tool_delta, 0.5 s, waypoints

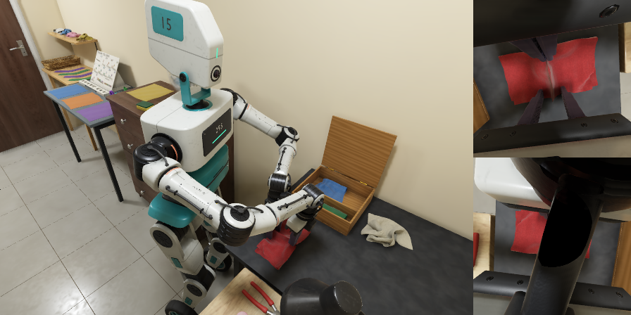R 211 843 645, -10 99 9, 71 1 70, 2. L 148 870 711, 1 100 -1, -71 0 -70, 45. Base. Camera 883, 0 58 82, 100 0 0

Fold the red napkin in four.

R500500500499501499498 L500499503500498501495 B500500500
